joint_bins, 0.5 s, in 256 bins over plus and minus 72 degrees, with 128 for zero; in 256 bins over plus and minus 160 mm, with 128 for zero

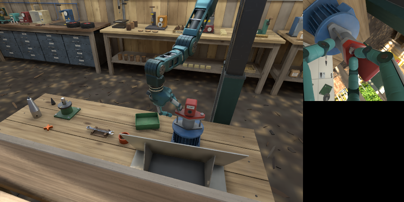R joints -72 41 51 2 -95 -141, 143 430 214, -58 -38 -72, -61 -39 69, 31, tips 0 -47 153, 10 6 151, -12 7 153. Torso joints 834. Base. Camera 50 1076 692, 27 -78 -56, -95 -32 -1

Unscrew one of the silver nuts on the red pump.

137 89 195 131 106 230 55 128 128 128 130 129 130 128 128 128 128 128 128 128
